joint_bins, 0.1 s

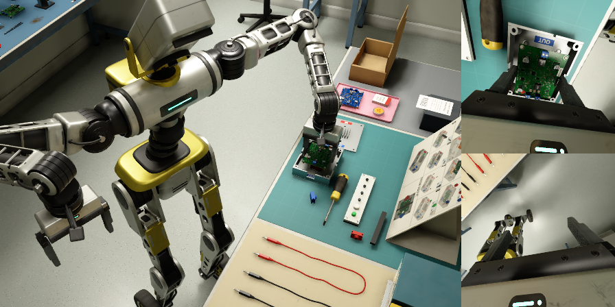R joints 10 111 12 112 118 -102 25, 310 -394 1199, 0 0 -100, 0 -100 0, 110. L joints 85 93 -109 124 76 -70 -34, 289 389 908, 0 0 -100, -92 -39 0, 79. Torso joints 472. Base. Camera 936 -515 2005, -54 45 -71, 65 76 -2

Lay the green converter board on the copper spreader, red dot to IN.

128 128 128 128 128 128 128 255 127 127 127 127 127 129 129 170 128 128 128 128
